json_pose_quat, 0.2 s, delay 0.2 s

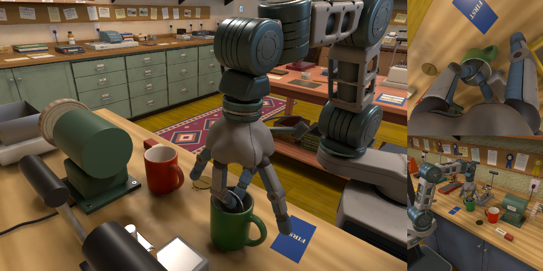R 287 439 962, 0 0 -100, 0 100 0, 0, tips 0 -9 157, 99 0 155, 0 9 157, -100 0 155. Camera 84 744 1269, 60 -66 -45, -73 -68 2
{"arm": {"position": [0.287, 0.439, 0.962], "rotation": [0.000, 0.001, -1.000, 0.001], "gripper": 0.000, "thumb": [0.000, -0.009, 0.157], "index": [0.099, 0.000, 0.155], "middle": [0.000, 0.009, 0.157], "ring": [-0.100, 0.000, 0.155]}}

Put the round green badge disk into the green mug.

{"arm": {"position": [0.287, 0.438, 0.952], "rotation": [0.000, 0.001, -1.000, 0.000], "gripper": 0.001, "thumb": [0.000, -0.011, 0.157], "middle": [0.000, 0.012, 0.157], "ring": [-0.099, 0.000, 0.155]}}
